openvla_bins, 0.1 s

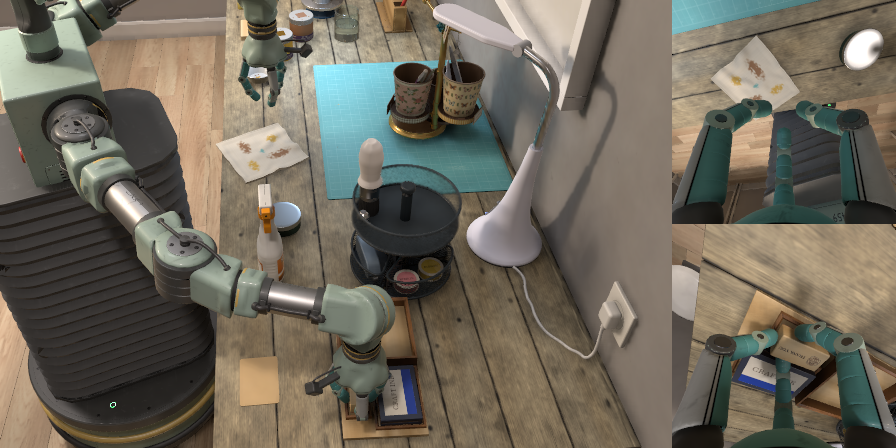R 39 303 1167, 0 72 69, -6 -69 72, 24, tips 0 -16 144, 20 10 145, -20 10 146. L -152 -286 1511, 0 72 69, 42 63 -65, 31, tips 0 24 146, 21 -12 147, -21 -12 147. Base. Camera 1065, 0 -72 -69

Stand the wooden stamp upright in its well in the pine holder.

128 128 128 128 128 128 17 128 128 128 128 128 128 128 128 128 128 128 128 128 128 128 57 128 128 128 128 128 128 128 128 128 128 128 128
